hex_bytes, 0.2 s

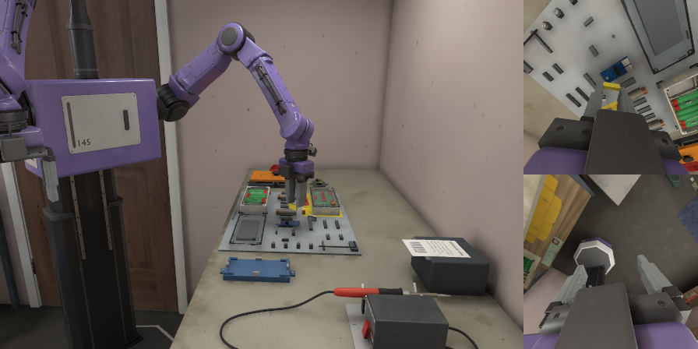R -418 210 588, 0 100 0, -70 0 -72, 94. L 96 359 993, 0 100 -1, -66 1 75, 29. Base. Camera 439, 0 27 96, 100 1 0

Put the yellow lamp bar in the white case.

800800800800800800000824A4E8037FD7EC53AB92800800800
